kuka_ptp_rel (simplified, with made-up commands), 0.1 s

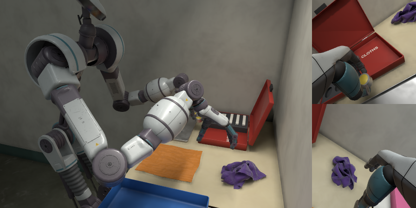R joints 65 25 -51 113 23 -98 55, 695 -16 209, 0 0 -100, 100 0 0, 119, tips 21 -14 152, 30 130 154, 6 130 155. L joints 9 29 20 123 35 -79 1, 537 446 93, 4 0 -100, -100 0 -4, 34, tips 21 -32 153, 30 -87 154, 6 -85 154. Torso joints 511. Base. Camera 785 -1063 802, -30 87 -38, 94 33 0

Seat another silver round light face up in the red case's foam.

R: PTP_REL {A1 0.03, A2 -0.03, A3 -0.02, A4 0.01, A5 -0.02, A6 -0.05, A7 0.01}
L: PTP_REL {A1 0.71, A2 0.86, A3 0.90, A4 -2.22, A5 1.35, A6 0.90, A7 -1.08}
L: GRIP(18.9)
